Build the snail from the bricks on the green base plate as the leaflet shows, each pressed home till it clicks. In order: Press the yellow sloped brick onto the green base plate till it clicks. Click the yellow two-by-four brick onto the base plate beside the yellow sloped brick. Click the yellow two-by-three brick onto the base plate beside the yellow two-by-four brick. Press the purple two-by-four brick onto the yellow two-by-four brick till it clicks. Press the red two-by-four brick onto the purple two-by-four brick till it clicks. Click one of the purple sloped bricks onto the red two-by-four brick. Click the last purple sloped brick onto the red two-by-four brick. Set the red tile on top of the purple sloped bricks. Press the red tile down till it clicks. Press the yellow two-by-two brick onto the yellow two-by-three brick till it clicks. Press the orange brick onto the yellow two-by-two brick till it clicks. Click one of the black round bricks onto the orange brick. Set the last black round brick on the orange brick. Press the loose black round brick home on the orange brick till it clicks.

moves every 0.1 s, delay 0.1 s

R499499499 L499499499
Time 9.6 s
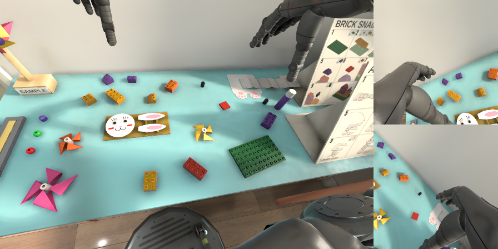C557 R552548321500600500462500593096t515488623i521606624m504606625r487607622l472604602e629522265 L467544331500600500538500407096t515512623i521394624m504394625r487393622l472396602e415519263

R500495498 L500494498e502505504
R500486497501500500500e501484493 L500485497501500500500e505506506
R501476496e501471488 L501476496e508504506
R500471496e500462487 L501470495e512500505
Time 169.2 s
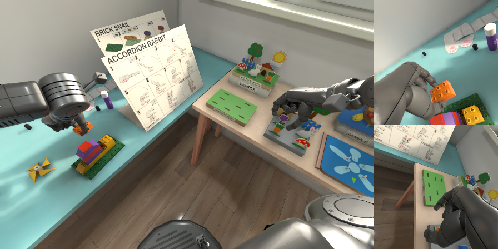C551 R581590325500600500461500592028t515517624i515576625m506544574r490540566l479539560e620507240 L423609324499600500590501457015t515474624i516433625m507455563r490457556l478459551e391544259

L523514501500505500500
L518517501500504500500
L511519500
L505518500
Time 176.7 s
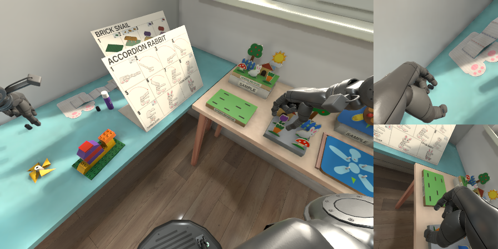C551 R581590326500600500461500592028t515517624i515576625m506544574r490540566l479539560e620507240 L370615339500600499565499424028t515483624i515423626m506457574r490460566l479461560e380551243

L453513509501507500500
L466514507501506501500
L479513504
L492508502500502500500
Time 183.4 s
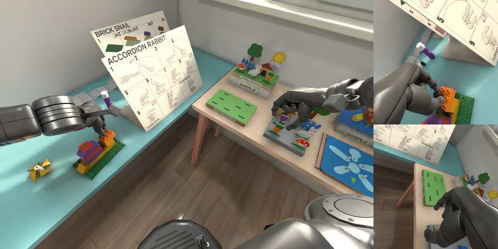C551 R581590326500600500461500592028t515517624i515576625m506544574r490540566l479539560e620507240 L435617329499600500527501404003t516466625i516441626m507455563r490457557l478458551e385549252

L497497500t502481493i503518493
L497497499
L498498499t502484495i503516495
L499501499t502490497i502511497
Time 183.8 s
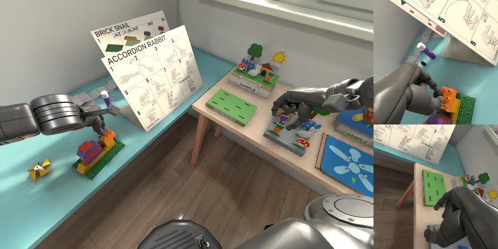C551 R581590325500600500461500592028t515517624i515576625m506544574r490540566l479539560e620507240 L435616328499600500527500404002t516465624i516441626m507455562r490457556l478458551e385549252

L499502500t501491498i501509497
L499502500m500500501
hold
Lr499500500
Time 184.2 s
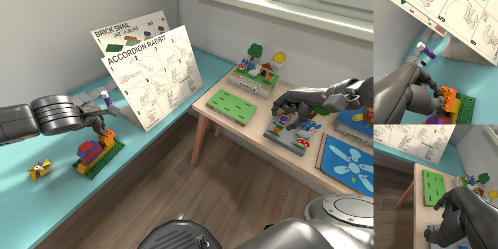C551 R581590325500600500461500592028t515517624i515576625m506544574r490540566l479539560e620507240 L435617329499600500527500404003t516466625i516441626m507455563r490457556l478458551e385549252

Lt501489497i502510497
Lt500490497i501509497
L499501499t501487496i502512496
L499502499t501484495i502515495
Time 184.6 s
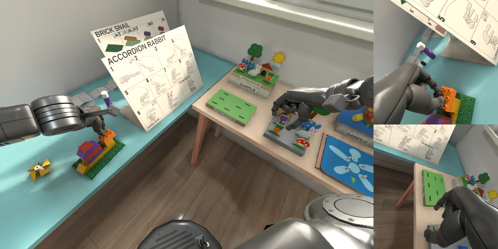C551 R581590326500600500461500592028t515517624i515576625m506544574r490540566l479539560e620507240 L435617329499600500527500404003t516466625i516441626m507455563r489457556l478458551e385549252

L499504499t501482494i503518494
L499506499t501481493i503519492
L499507499t502479492i504521491
L499507499m500500499
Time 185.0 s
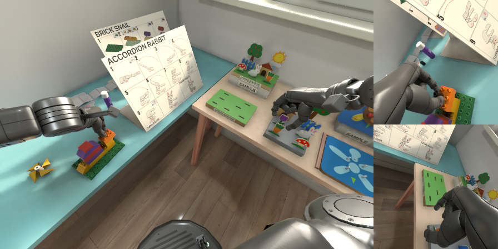C551 R581590326500600500461500592028t515517624i515576625m506544574r490540566l479539560e620507240 L435618329499600500527501404002t516466625i516442626m507455563r489457556l478458551e385550252

L499509498
hold
L500509498
L500510499
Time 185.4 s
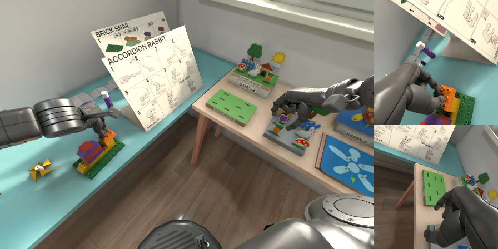C551 R581590326500600500461500592028t515517624i515576625m506544574r490540566l479539560e620507241 L434618329498600501527502404002t517465624i517442626m507455562r489457556l478458551e385550252

L500509499
L500505499
L500501499
L500500500
hold
L500501499
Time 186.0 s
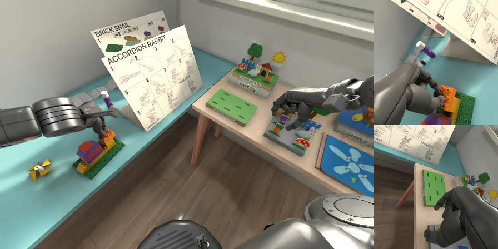C551 R581590325500600500461500592028t515517624i515576625m506544574r490540566l479539560e620507240 L435618328499600500527501404002t517465624i518442626m507455562r489457556l478458551e385550252

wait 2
Lt500489497i500511497
L499500499t501500500i500501500
L499499499t500501500i500499500
Lt501502500i501499500
Lt500502500i500498500
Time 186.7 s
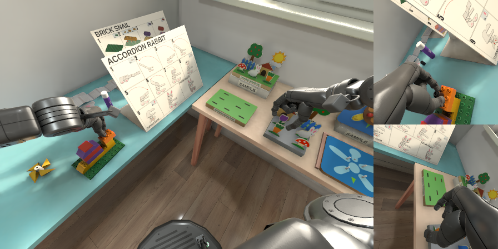C551 R581590325500600500461500592028t515517624i515576625m506544574r490540566l479539560e620507240 L435618328499600500527500404005t517467625i517440626m507455562r489457556l478458551e385550252

L500497499t500502500i500498500
L500489500t499507500i499491499m500501504r500501502l501502502
L498480503i498493499m500501506r500502506l501503503e500487498
L489476515501502500500t498505499r500501505l501502505e501486499
L480477530500504500500m500500506l500501504e503489502
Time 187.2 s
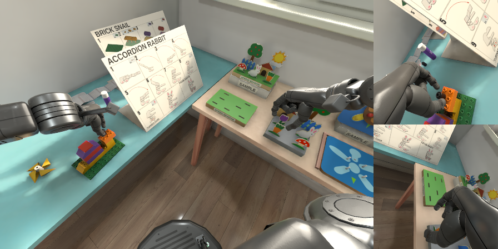C551 R581590325500600500461500592028t515517624i515576625m506544574r490540566l479539560e620507240 L435614329499600500527500404014t517473625i517433625m507456566r490459558l479460553e385548251

L473484542500506499500t499501500m499500506r500500502e507497509
L471490547500507499500r500500502l500500502e509501512
L469497548500507500500e512507517
L469500549501506500500m500500502r500500502l501500502e516511522
